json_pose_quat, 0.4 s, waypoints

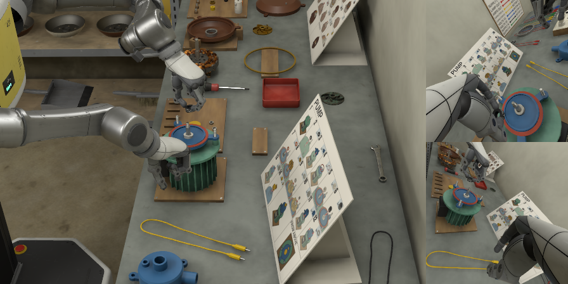R 577 -327 225, 0 0 -100, 72 70 0, 13, tips 15 30 134, 16 71 135, 7 47 81, -11 43 72. L 594 -8 213, -1 0 -100, -86 51 1, 8, tips 17 -34 122, 19 -67 124, 7 -49 68, -11 -46 60. Base. Camera 782 -1569 1246, -7 80 -59, 100 5 -4
{"right": {"position": [0.577, -0.327, 0.225], "rotation": [0.001, 0.388, 0.922, 0.001], "gripper": 0.013, "thumb": [0.015, 0.030, 0.134], "index": [0.016, 0.071, 0.135], "middle": [0.007, 0.047, 0.081], "ring": [-0.011, 0.043, 0.072]}, "left": {"position": [0.594, -0.008, 0.213], "rotation": [0.002, 0.494, -0.869, -0.003], "gripper": 0.008, "thumb": [0.017, -0.034, 0.122], "index": [0.019, -0.067, 0.124], "middle": [0.007, -0.049, 0.068], "ring": [-0.011, -0.046, 0.060]}, "base": [0.000, 0.000, 0.000]}

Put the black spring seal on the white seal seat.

{"right": {"position": [0.576, -0.327, 0.225], "index": [0.016, 0.072, 0.135], "middle": [0.007, 0.047, 0.080]}, "left": {"position": [0.591, -0.046, 0.211], "rotation": [0.001, 0.494, -0.870, 0.001], "gripper": 0.000, "thumb": [0.016, -0.038, 0.121], "index": [0.019, -0.064, 0.123], "middle": [0.007, -0.049, 0.069], "ring": [-0.011, -0.046, 0.062]}}
